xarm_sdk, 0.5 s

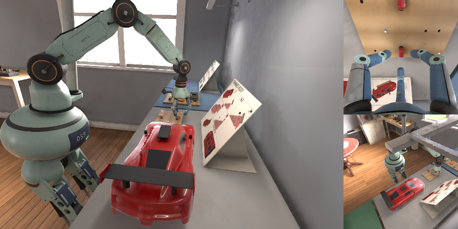R 500 262 63, 1 0 -100, 51 86 1, 49, tips 0 -32 146, 28 16 146, -29 16 147. Base. Camera 559 -661 432, -10 92 -38, 99 13 4
arm.set_servo_cartesian([499.8, 261.9, 62.8, 179.6, 0.2, 149.3])
arm.set_gripper_position(295)
arm.move_thumb(0.0, -32.5, 146.0)
arm.move_index(28.1, 16.3, 146.5)
arm.move_middle(-28.7, 16.4, 146.9)
base.move(0.0, 0.0, 0.0)

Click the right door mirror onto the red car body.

arm.set_servo_cartesian([500.0, 263.0, 34.0, 179.7, 0.4, 149.0])
arm.set_gripper_position(296)
arm.move_thumb(0.0, -32.3, 146.1)
arm.move_index(28.0, 16.1, 146.5)
arm.move_middle(-28.0, 16.3, 147.0)
